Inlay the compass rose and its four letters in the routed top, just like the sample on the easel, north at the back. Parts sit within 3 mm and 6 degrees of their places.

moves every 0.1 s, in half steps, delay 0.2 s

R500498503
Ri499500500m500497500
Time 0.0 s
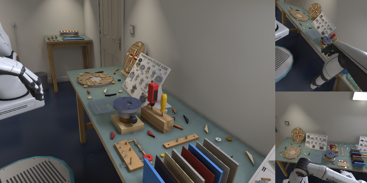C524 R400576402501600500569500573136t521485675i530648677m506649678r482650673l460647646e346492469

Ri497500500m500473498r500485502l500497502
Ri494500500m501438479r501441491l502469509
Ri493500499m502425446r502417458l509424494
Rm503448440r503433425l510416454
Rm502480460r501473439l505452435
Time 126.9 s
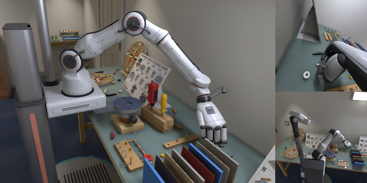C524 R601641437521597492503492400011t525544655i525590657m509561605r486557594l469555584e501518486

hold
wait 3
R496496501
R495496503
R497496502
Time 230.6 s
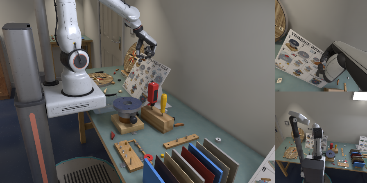C524 R515583573491599494593510535000t524549655i526580657m509562597r486558586l470557578e422477495

R403546556503522500500
R400552553502522499500
R399556551502522499500
R400560548502524499500
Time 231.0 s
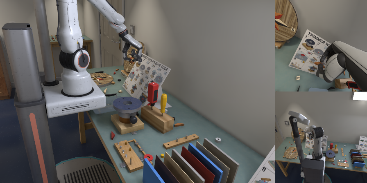C524 R494592586492600496597509521000t524549655i526580657m509562597r486558586l470557578e424476495

R402562549502524499500
R402564549502524499500
R402566549502524499500
R405564549503522498500
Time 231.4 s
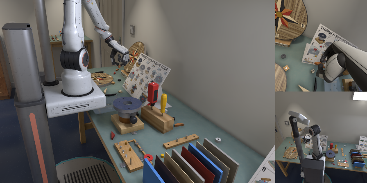C524 R472605597495600498600505504000t524549655i526580657m509562597r486558586l470557578e428477508

R404564550502522496500
R406562551500524497500
R406564551500524497500
R411564550499524498500
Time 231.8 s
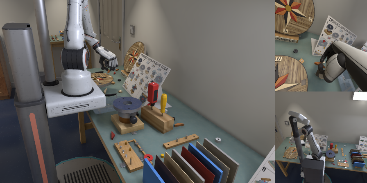C524 R451619608500600500599500487000t524549655i526580657m509562597r486558586l470557578e425482530

R415562550499524498500
R428554543499522498500
R438546536500520500500
R450538530500516500500t500503499i501497498
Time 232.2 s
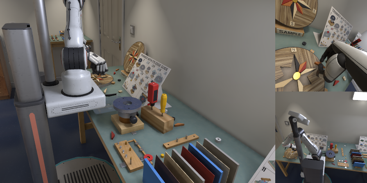C524 R432632619505600498595495469000t524549655i526580657m509562597r486558586l470557578e414495552

R463528524500512500500
R473518517498510501500
R484510509
R493504505501502502500
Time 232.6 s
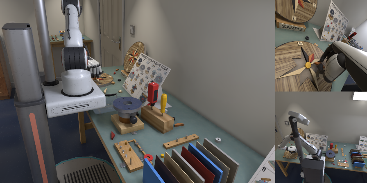C524 R422639625507600497591492459000t524549655i526579657m509562597r486558586l470557578e407507562

hold
R502498499
hold
hold
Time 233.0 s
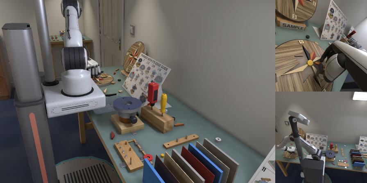C524 R420640626507600497590492457000t524549655i526579657m509562597r486558586l470557578e406510564

hold
R503500498
R504500499
hold
R502498499
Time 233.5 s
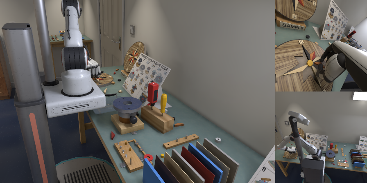C524 R420641626507600497590493457000t524549655i526579657m509562597r486558586l470557578e406510564

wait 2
R500500497500500503500
R499502498
R500504500500500503500
R499506498
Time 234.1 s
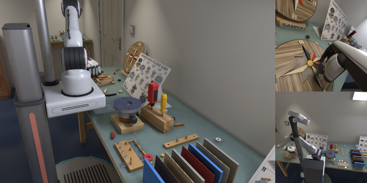C524 R420641626506600497590493457000t524549655i526579657m509562597r486558586l470557578e407509564

R500504497
R502502499
R500502500
R500504500
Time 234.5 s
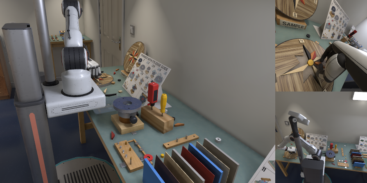C524 R420642626505600496590494457000t524549655i526579657m509562597r486558586l470557578e407510565

R500506497
R502506496
R502504496
hold
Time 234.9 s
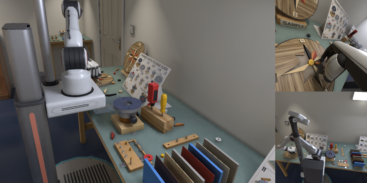C524 R420643626505600496590494457000t524549655i526579657m509562597r486558586l470557578e407511565

hold
Rt500502499i500498499
Rt500501500i500499500
Rt500499500i500501500l500500501
Rt500498500i500502500l500500501
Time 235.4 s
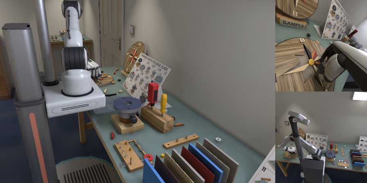C524 R420644626505600496590494457000t524549655i526579657m509562597r486558586l470557578e407511565

Rt500497500i500503500l501500500
Rt500493500i499509500m500500503r500500503l501499502
R499494498i498509500r500498504l501498504
R500488500t500497500m500501505r500498504
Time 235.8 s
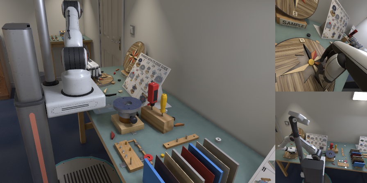C524 R420644626505600496590494457003t524547655i526581657m509562597r485558586l469557579e407511565

R506482508500498500500m500500503r500500503l500500503
R513480518500494500500m500500503r500500503
R521486537500490500500i500500499m500500503l501500502
R528494554500484500500m500500503r500500502
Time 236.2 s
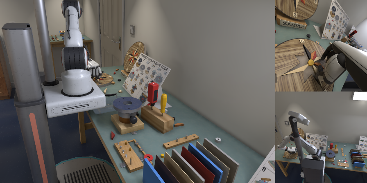C524 R421642627505600496590494458013t524542655i524590657m509562602r486557591l469555583e407510565

R538498571502480499500
R545500581502476499500
R549498590502474499500
R552498595502472499500
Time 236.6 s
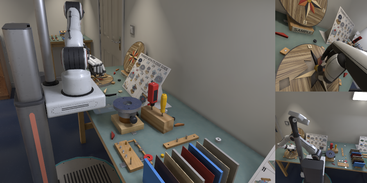C524 R426640638505600497594494468013t524542655i525591656m509562605r486557594l470555585e409513568

R550500596503472498500
R550500596503472498500
R550498596503472498500
R548498589504474499500
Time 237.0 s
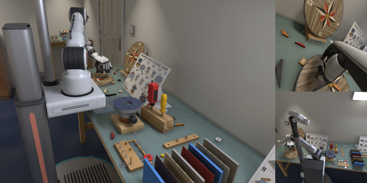C524 R437640659506600497599493487013t524542655i525591656m509562605r486557594l470555585e414521574

R542500578504476499500
R537502567504480499500
R528506554504484499500
R520510539504488499500
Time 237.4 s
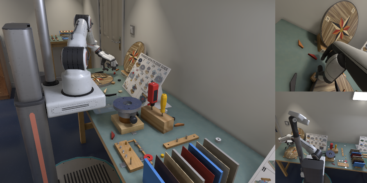C524 R447640678507600499600493506013t524542655i525591656m509562605r486557594l470555585e419532580

R512514524503492498500
R505512511
R500506503
hold
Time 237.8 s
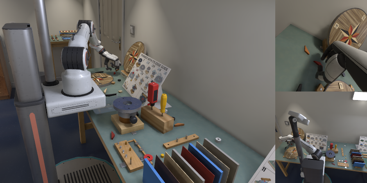C524 R452642688508600500598492516013t524542655i525591656m509562605r486557594l470555585e421539583

hold
hold
hold
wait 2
R498498497
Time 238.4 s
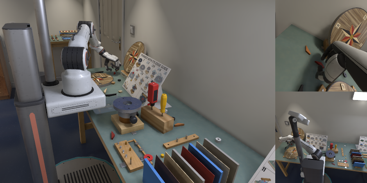C524 R452643689508600501598492516013t524542655i525591656m509562605r486557594l470555585e421540583

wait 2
R500496497
R502498496
R515502490503500500500
R524508486
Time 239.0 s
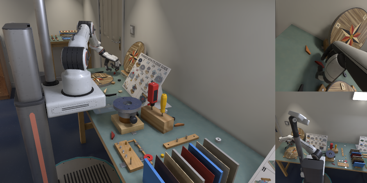C524 R452643688508600501598492516013t524542655i525591656m509562605r486557594l470555585e421540583

R521512488
R508516494
R502514496
R500508497
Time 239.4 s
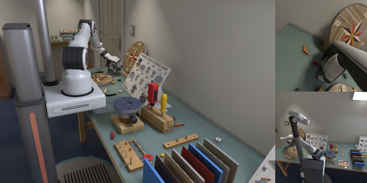C524 R456646687508600502598492516013t524542655i525591656m509562605r486557594l470555585e423538582

R500502497
hold
hold
Rt500503500i500497500
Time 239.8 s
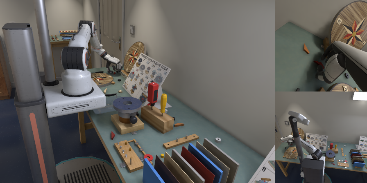C524 R456648687508600502598492516013t524542655i525591656m509562605r486557594l470555585e423539583

Rt500505500i500495500
hold
Rt500503500i500495500
Rt500502500i500495500
Rt500502500i500495500
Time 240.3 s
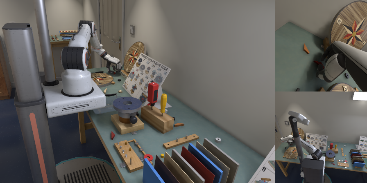C524 R456648687508600502598492516006t524547655i525587657m509562605r486557594l470555585e423539583

Rt500503500i501495500
Rt500504500i501495500
Rt500504500i500495500
Rt501501498i500498498m500500499r500500499l500500499
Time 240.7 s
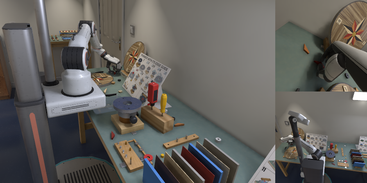C524 R456648687508600502598492516000t524550655i526581657m509562605r486557594l470555585e423539583

Rt501501498m500500497r500500497l500500497
Rt501503498i501497498m500500496r500500496
Rm500500496r500501497l501501497
hold
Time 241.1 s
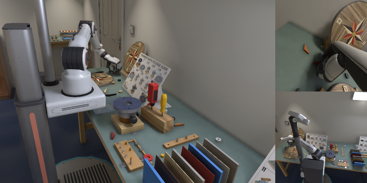C524 R456648687508600502598492516000t524550655i526580656m509562603r486557592l470556583e423539583

hold
R499494498i500497499m500500499r500500498l500500499
R499490498
R500482497
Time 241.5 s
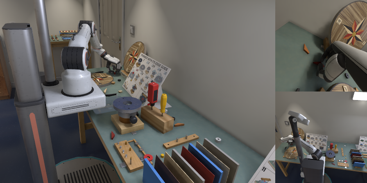C524 R456648687508600502598492516000t525550655i526580657m509562600r486558589l470557581e423539583

R499476496
R491468487500494500500
R478464476500486500500
R462466460500476500500
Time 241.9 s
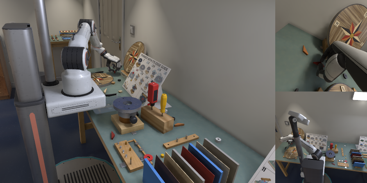C524 R456644686508600502598492516000t524550655i526580657m509562599r486557588l470556580e423537582

R448472443500468500500
R436482430500460500500
R430490424500456500500
R427498420498454501500
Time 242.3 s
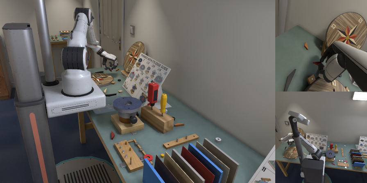C524 R447638677508600504593491536000t524550655i526580657m509562599r486557588l470556580e421520574

R424500416498452501500
R427500420498452501500
R431500422498454501500
R439500430497460502500
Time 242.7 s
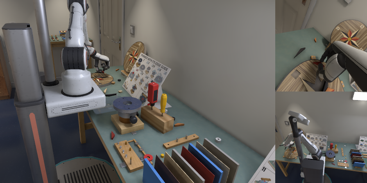C524 R431637660507600507574490566000t524550655i526580657m509562599r486557588l470556580e417503561

R448502439497466502500
R458506454498472501500
R468510464498478501500
R481510477498486501500
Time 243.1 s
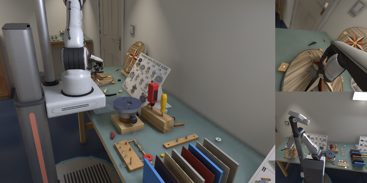C524 R418638646505600508552491585000t524550655i526580657m509562599r486557588l470556580e415495551

R491510487500492503500
R497508495
hold
hold
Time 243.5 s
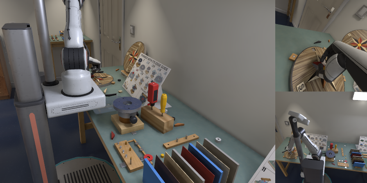C524 R413640642503600508544491589000t524550655i526580657m509562599r486557588l470556580e415493549

hold
R502498499
hold
R503498500
R504498499
hold
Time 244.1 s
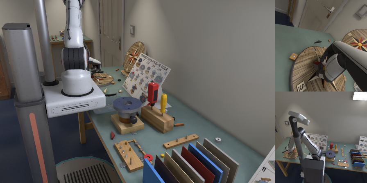C524 R413640642503600508544491589000t524550655i526580657m509562599r486557588l470556580e415493549

hold
hold
R499502498
R497504500502500499500
R497506500
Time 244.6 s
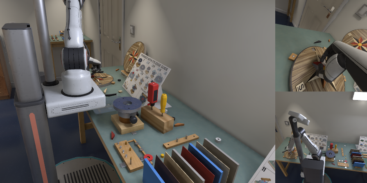C524 R414640642503600508544491589000t524550655i526580657m509562599r486557588l470556580e415493549

R499506498502500499500
R502506499
R504502499
R507502500
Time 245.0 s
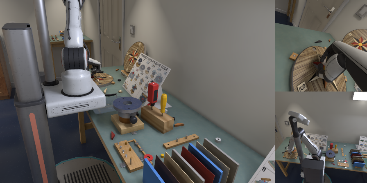C524 R413642642504600509544490589000t524550655i526580657m509562599r486557588l470556580e414494550

R504504499
R502504499
R499502498
R499502498
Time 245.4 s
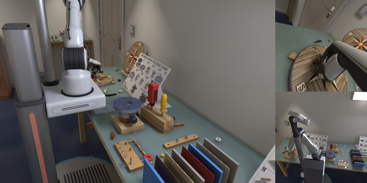C524 R414643643504600509544490589000t524550655i526580657m509562599r486557588l470556580e414495551

hold
hold
hold
R502498499t500501500i500498499
Ri500499500
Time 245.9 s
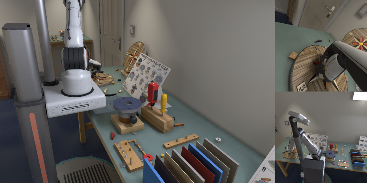C524 R414644643504600509544490589000t524550655i526580657m509562599r486557588l470556580e414495552

Rt500499500i500501500
Rt500498500i500502500
Rt500497500i500503500
Rt500493500i499509500m500500503r500500503l500500502
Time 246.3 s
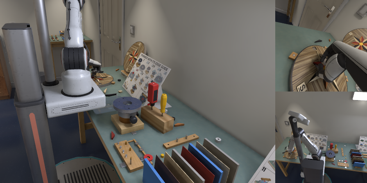C524 R414644643504600509544490589000t524550655i526580657m509562599r486557588l470556580e414495552

R500492497
R502486499t500497499i499506499m500500503r500500503l500500502
R506474498m499500503r500500503l501500502
R515462497497502500500t500501500
